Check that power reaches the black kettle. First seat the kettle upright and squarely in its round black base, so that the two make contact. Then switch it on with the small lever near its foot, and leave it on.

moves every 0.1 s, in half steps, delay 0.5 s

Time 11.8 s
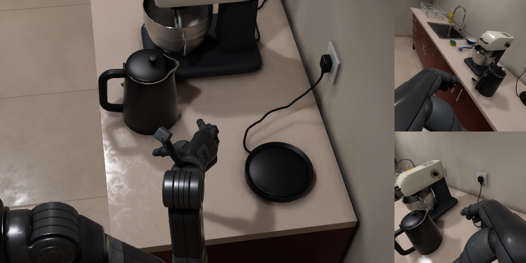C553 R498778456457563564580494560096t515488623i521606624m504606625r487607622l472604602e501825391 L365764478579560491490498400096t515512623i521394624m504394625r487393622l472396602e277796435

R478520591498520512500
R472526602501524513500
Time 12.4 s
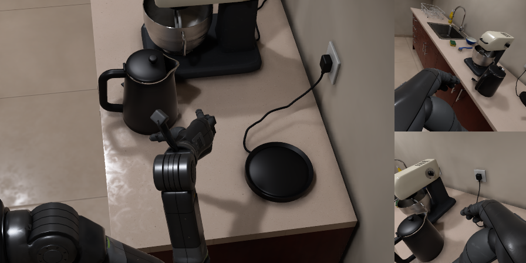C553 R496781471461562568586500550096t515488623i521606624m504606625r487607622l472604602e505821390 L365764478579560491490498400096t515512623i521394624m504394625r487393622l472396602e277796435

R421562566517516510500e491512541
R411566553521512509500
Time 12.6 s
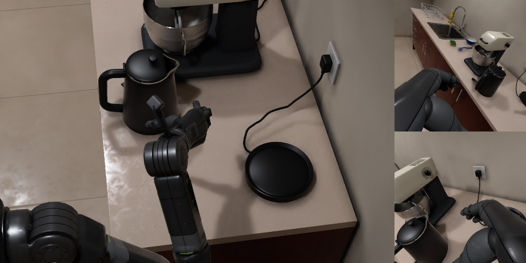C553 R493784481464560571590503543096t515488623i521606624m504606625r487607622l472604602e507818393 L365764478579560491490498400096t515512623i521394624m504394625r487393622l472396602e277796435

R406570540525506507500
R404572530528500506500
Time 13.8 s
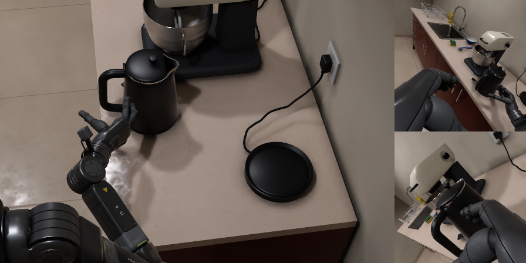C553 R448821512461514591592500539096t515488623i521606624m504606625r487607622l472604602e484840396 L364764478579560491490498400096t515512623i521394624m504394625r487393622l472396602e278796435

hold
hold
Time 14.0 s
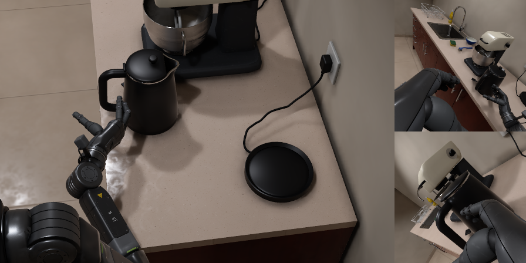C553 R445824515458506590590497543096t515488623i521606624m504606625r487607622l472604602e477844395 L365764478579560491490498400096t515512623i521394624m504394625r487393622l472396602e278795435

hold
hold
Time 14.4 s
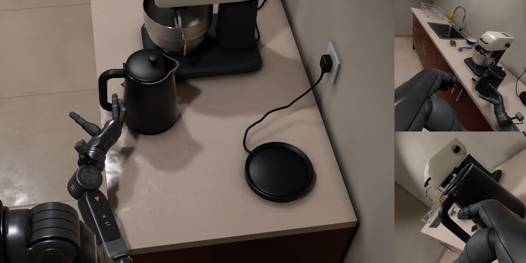C553 R443826517455502589589495545096t515488623i521606624m504606625r487607622l472604602e471846394 L364764478579560491490498400096t515512623i521394624m504394625r487393622l472396602e278796435

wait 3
R495500519
R491502541
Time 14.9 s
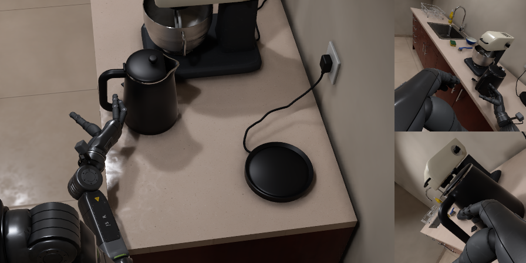C553 R444826517455502589589495545096t515488623i521606624m504606625r487607622l472604602e471846394 L364764478579560491490498400096t515512623i521394624m504394625r487393622l472396602e278796435

R487502559501500497500
R488504565501498497500e488498561
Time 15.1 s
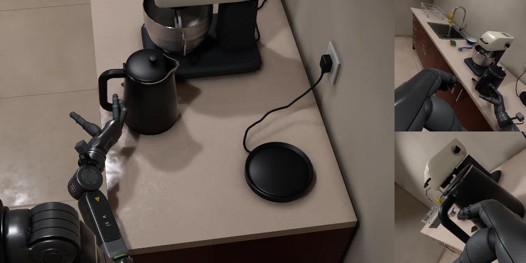C553 R444826517455502589589495545096t515488623i521606624m504606625r487607622l472604602e471846393 L364764478579560491490498400096t515512623i521394624m504394625r487393622l472396602e278796435

R485502564500492496500
R487500557498486496500
R490500545498482494500
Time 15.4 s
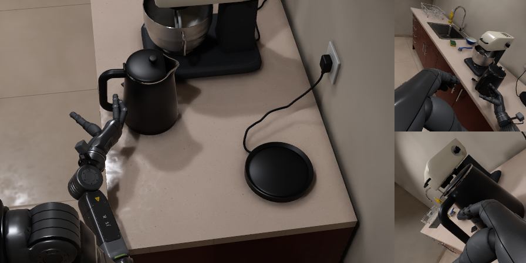C553 R443826520455502589589495545096t515488623i521606624m504606625r487607622l472604602e470847397 L365764478579560491490498400096t515512623i521394624m504394625r487393622l472396602e278796435

R492500533498478494500
R491498525500478494500e528482527
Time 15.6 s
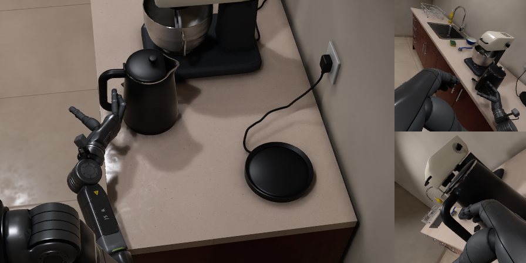C553 R442826525455502589589494545096t515488623i521606624m504606625r487607622l472604602e468847402 L364764478579560491490498400096t515512623i521394624m504394625r487393622l472396602e278795435

R492498523500478494500e529480525
R492498516498480494500e533478523
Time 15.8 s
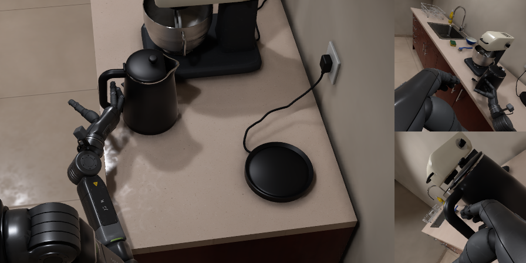C553 R440827531453502588588493547096t515488623i521606624m504606625r487607622l472604602e469846408 L364764478579560491490498400096t515512623i521394624m504394625r487393622l472396602e278795435

R494498511497480493500
R493498509497480493500
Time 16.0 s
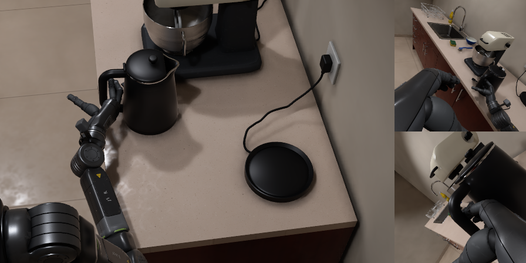C553 R439827535447504585584492553096t515488623i521606624m504606625r487607622l472604602e472844412 L364764478579560491490498400096t515512623i521394624m504394625r487393622l472396602e278795435

R495498509497480493500
R493498509498480494500
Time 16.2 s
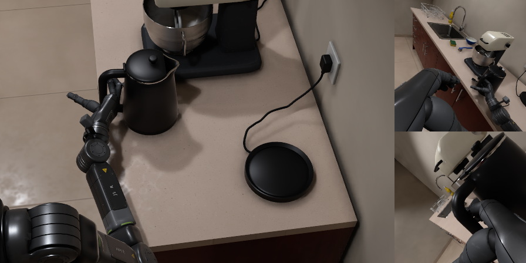C553 R438827538441505581580491559096t515488623i521606624m504606625r487607622l472604602e474842414 L365764478579560491490498400096t515512623i521394624m504394625r487393622l472396602e278796435

R495498509498480494500
R493498509498480494500
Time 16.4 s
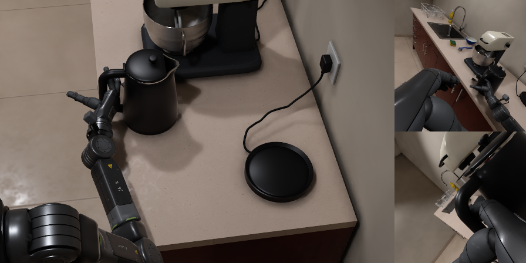C553 R437827539436507576576490565096t515488623i521606624m504606625r487607622l472604602e478840416 L364764478579560491490498400096t515512623i521394624m504394625r487393622l472396602e278796435

R495498509497482493500
R494498507498484494500
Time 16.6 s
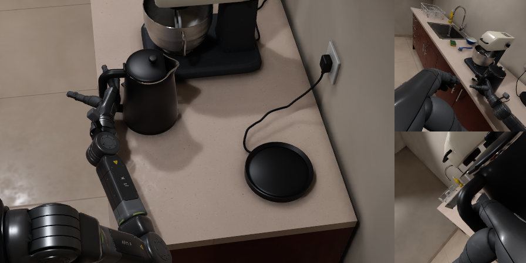C553 R437828540431509572571488570096t515488623i521606624m504606625r487607622l472604602e483836418 L365764478579560491490498400096t515512623i521394624m504394625r487393622l472396602e278796435

R497498503498486494500
R498498501
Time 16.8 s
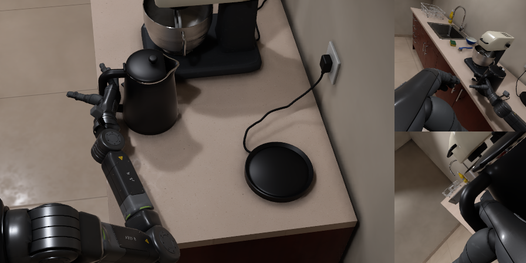C553 R436828541426511567566488574096t515488623i521606624m504606625r487607622l472604602e486833421 L365764478579560491490498400096t515512623i521394624m504394625r487393622l472396602e278796435

R497498499501496497500
hold
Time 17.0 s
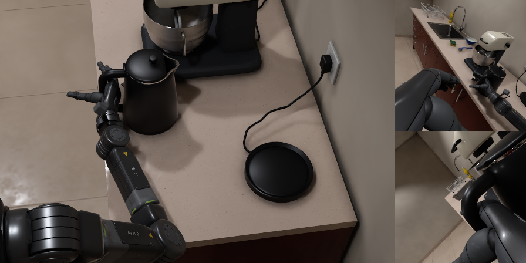C553 R435828542422513561559487579096t515488623i521606624m504606625r487607622l472604602e489829423 L365764478579560491490498400096t515512623i521394624m504394625r487393622l472396602e278796435

hold
R499496498
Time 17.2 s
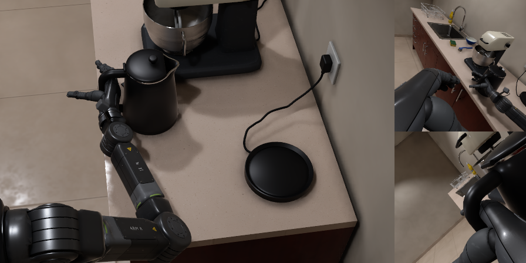C553 R435828543420515558556487582096t515488623i521606624m504606625r487607622l472604602e492826425 L365764478579560491490498400096t515512623i521394624m504394625r487393622l472396602e278796435

Rm500486501r500491501l500490505
Ri501489503m500483501r499483503l497487506
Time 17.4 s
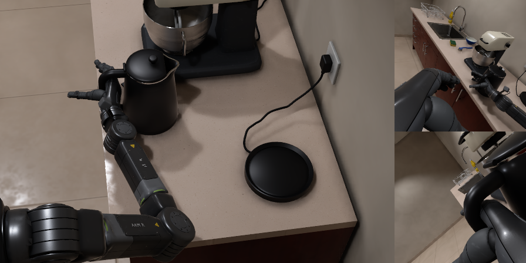C553 R435828543418516556554486583096t515488623i521606624m504606625r487607622l472604602e492825425 L365764478579560491490498400096t515512623i521394624m504394625r487393622l472396602e278796435

Ri502483504m499485501r497483503l496485506
Ri503483504m499483499r497483501l497484505
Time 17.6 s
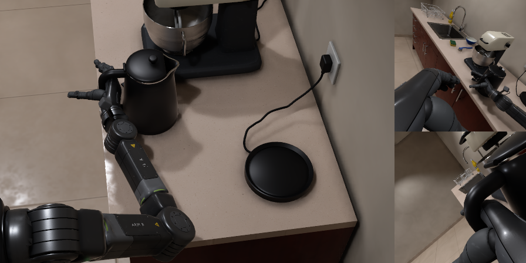C553 R435828543418516555553486583096t515488623i521606624m504606625r487607622l472604602e492826425 L365764478579560491490498400096t515512623i521394624m504394625r487393622l472396602e278796435

Ri503482502m500483498r499483500l498484503
Ri502482501m501484497r500483499l500484502
Ri500482500m501484496r502484497l502485501
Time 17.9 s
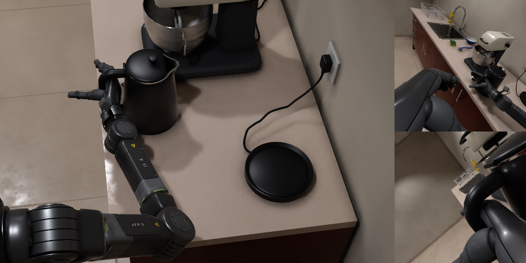C553 R435828543418516555553486583096t515488623i521606624m504599626r487602622l472599605e492826425 L365764478579560491490498400096t515512623i521394624m504394625r487393622l472396602e278796435

Ri498483498m501485494r502484496l504486499
Ri497483497m501485494r502484495l505486498
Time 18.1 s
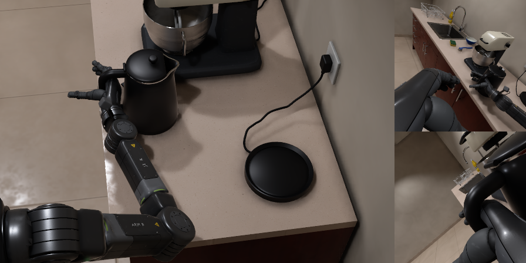C553 R435828543418516555554486583088t515488623i523593628m503589626r485590625l468590609e492826425 L365764478579560491490498400096t515512623i521394624m504394625r487393622l472396602e278796435

Ri498483496m501486493r502485494l505487497
Ri498484495m500487492r502486493l505487496
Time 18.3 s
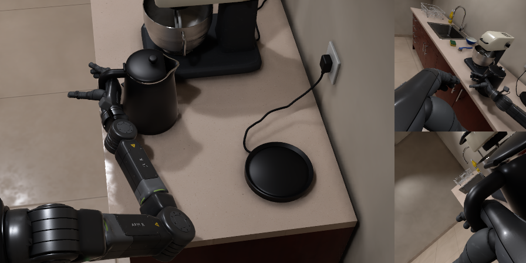C553 R435828543418516555554486583074t515488623i525579629m504575624r485576624l467576611e492826425 L365764478579560491490498400096t515512623i521394624m504394625r487393622l472396602e278796435

Ri498487495m500488491r502486492l505488495
Ri499492496m500488490r502487491l505488494
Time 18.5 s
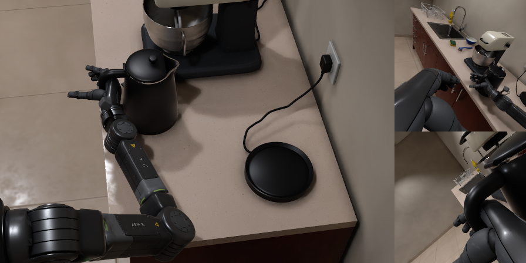C553 R435828543418516555554486583067t515488623i525571629m504567622r486568622l469569612e492826425 L365764478579560491490498400096t515512623i521394624m504394625r487393622l472396602e278796435

Ri499495497m500489490r502488490l505489493
Ri500497497m500490489r502489490l504489493
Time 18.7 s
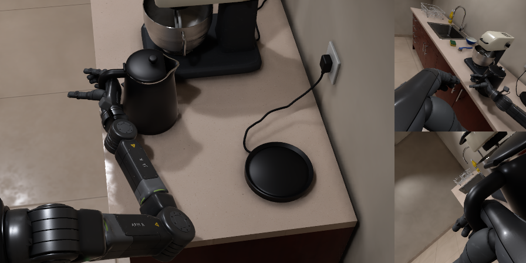C553 R435828543418516555554486583056t515488623i523560627m505558618r487558619l472560610e492826425 L365764478579560491490498400096t515512623i521394624m504394625r487393622l472396602e278796435

R497498497i499497497m500491489r501490489l504490492
Ri500497497m500492488r501491489l504491491
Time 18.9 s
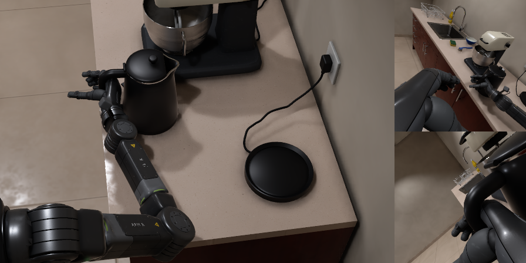C553 R435828543418516555554486583047t515488623i522549624m505549613r488549615l475552608e492826425 L365764478579560491490498400096t515512623i521394624m504394625r487393622l472396602e278796435

Ri500496496m500493488r501492488l504494493
R497496497i500496496m500496489r501494489l504496494
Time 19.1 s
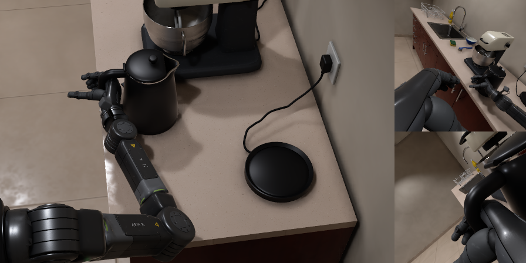C553 R435828543418516555554486583041t515488623i521544621m505542607r489540609l478544604e492826425 L365764478579560491490498400096t515512623i521394624m504394625r487393622l472396602e278796435

Ri499497496m500498492r500496491l505497493
Ri500497496m500500494r500498492l506497493
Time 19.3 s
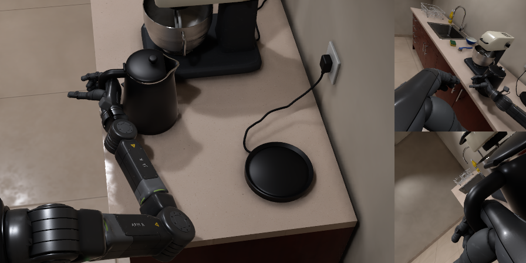C553 R435828543418516555554486583036t515488623i520542619m505536600r491533602l479537599e492826425 L365764478579560491490498400096t515512623i521394624m504394625r487393622l472396602e278796435

Ri500497496m500501495r500499494l506498493
Ri500497496m501502496r500500494l505499493
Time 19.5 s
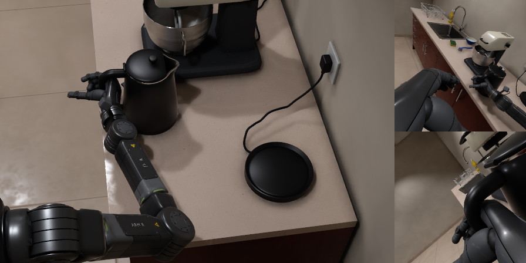C553 R435828543418516555554486583033t515488623i520540617m505530592r491528595l481531594e492826425 L365764478579560491490498400096t515512623i521394624m504394625r487393622l472396602e278796435

Ri499498496m501502496r500501495
R498494496501500497500i499498496m500502496r499501495
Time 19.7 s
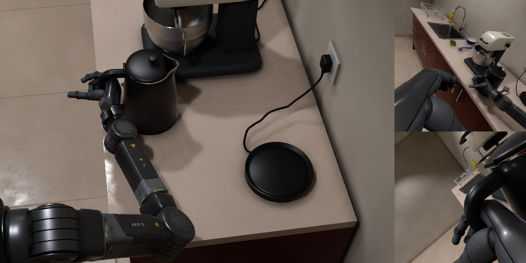C553 R434828543418516555553486583030t515488623i520538614m505528585r492524589l482529590e492826425 L365764478579560491490498400096t515512623i521394624m504394625r487393622l472396602e278796435

R497492499502498495500i500498496m500502496r499501495l505500497
R497488499504498494500i500498496m500502496r499501495l505500496
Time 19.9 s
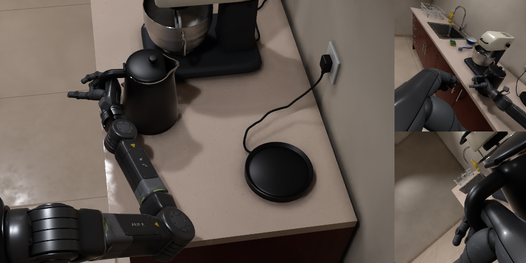C553 R434828543418515555553485583029t515488623i520536612m505528581r492523584l483527587e492826425 L365764478579560491490498400096t515512623i521394624m504394625r487393622l472396602e278796435

R497486499506498493500i500498496m500503496r499502496l505500496
R497486499506498493500i500499496m500503496r499502496l505500496
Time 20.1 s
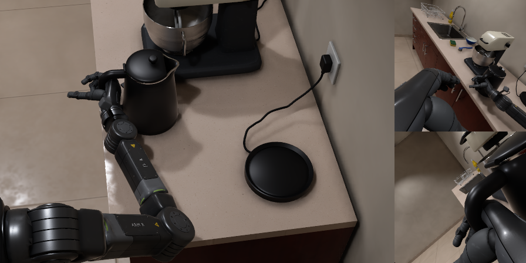C553 R434828543418515555553486583029t515488623i519534608m506529578r493524580l483526582e492826425 L365764478579560491490498400096t515512623i521394624m504394625r487393622l472396602e278796435

R497484499505498491500i500499496m500503496r499502496l506500496
R499482498505498491500i500499496r499502496l506500496
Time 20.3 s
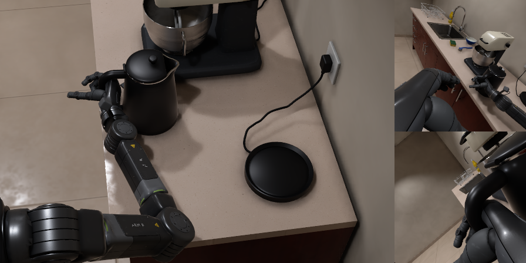C553 R434828543418515555553485583029t515488623i519533607m506530576r492524578l483526582e492826425 L365764478579560491490498400096t515512623i521394624m504394625r487393622l472396602e278796435

R499480498506498489500i500499495m499503496r499502496l506501495
R497474499506498487500i500499495r499502496
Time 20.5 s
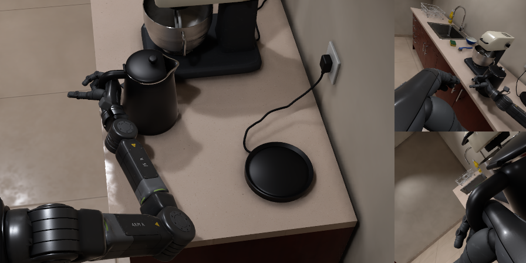C553 R434827543418516554552482584029t515488623i519531603m506532572r492525574l484526579e492826425 L365764478579560491490498400096t515512623i521394624m504394625r487393622l472396602e278796435

R497464497i500500495r498502496
R498448494503498486500i500500495l506501495
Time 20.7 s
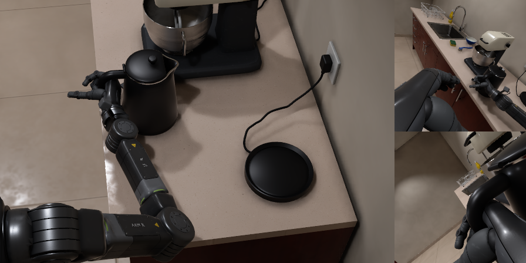C553 R434827543417516554551480584029t515488623i519530600m506533571r492527572l484525578e491826425 L365764478579560491490498400096t515512623i521394624m504394625r487393622l472396602e278796435

R505434491500498483500
R525434481500500478500
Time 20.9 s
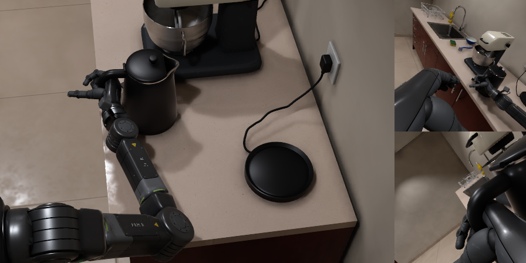C553 R434826543417515554551479584029t515488623i519530599m506534571r492527571l485525578e491827425 L365764478579560491490498400096t515512623i521394624m504394625r487393622l472396602e277796435

R547446468
R571468452
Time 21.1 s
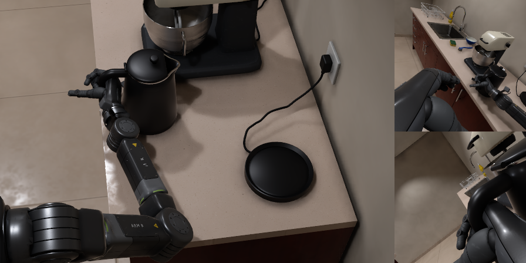C553 R434825544417514554550478584029t515488623i519529595m506534571r493527571l485526577e491827425 L365764478579560491490498400096t515512623i521394624m504394625r487393622l472396602e277795435

R587476443
R594482440498498486500
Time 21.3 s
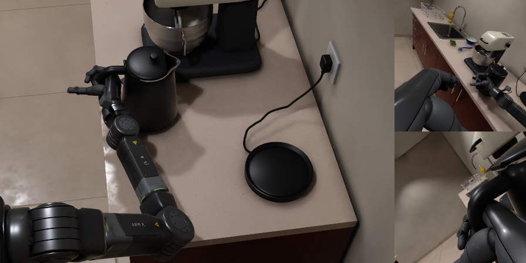C553 R435819543417514553550477584029t515488623i519529591m505534571r492527571l485526577e494823426 L365764478579560491490498400096t515512623i521394624m504394625r487393622l472396602e277795435

R594484440
R593484441
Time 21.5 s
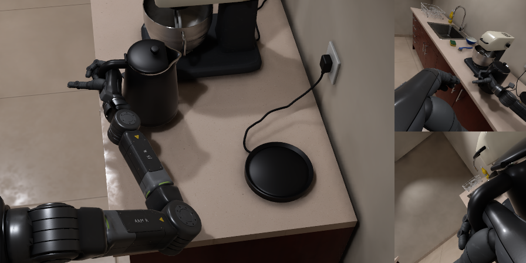C553 R439814541417516554550476583029t515488623i519529591m505534571r492527570l485526577e500818424 L365764478579560491490498400096t515512623i521394624m504394625r487393622l472396602e277795435

R591486442i500500495 L495498498
R593484441l507501495e524470432
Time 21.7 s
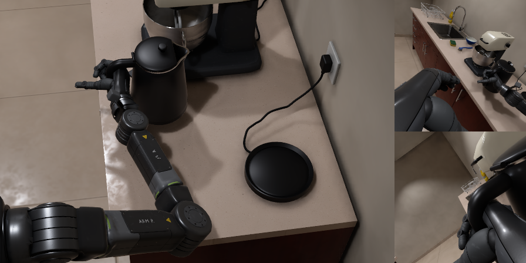C553 R445813538417516554550476583029t515488623i519529591m505534571r492527571l485526577e505815418 L365764478579560491490498400096t515512623i521394624m504394625r487393622l472396602e277796435

R597486441i500500495l507501494e519474434
R601486440i500501495e518468437
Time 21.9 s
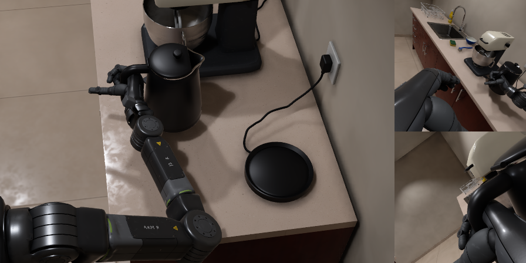C553 R455812532417516554550476584029t515488623i519529591m505534571r492528571l485526577e509812411 L365764478579560491490498400096t515512623i521394624m504394625r487393622l472396602e277796435

R602486442e521458444
R600486442i500501496e516460450
